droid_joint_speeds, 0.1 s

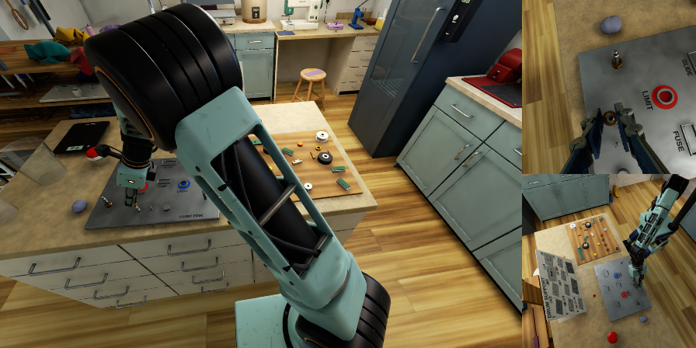R joints -49 34 -12 98 47 39 97, 424 463 78, 1 46 -89, 100 -2 0, 21. Torso joints 337. Base. Camera -2 123 611, 66 -10 -74, -15 -99 0

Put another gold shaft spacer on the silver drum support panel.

[0.02, 0.04, 0.03, 0.01, 0.04, -0.05, -0.05, 0.89, 0.000, 0.000, 0.000, 0.00]
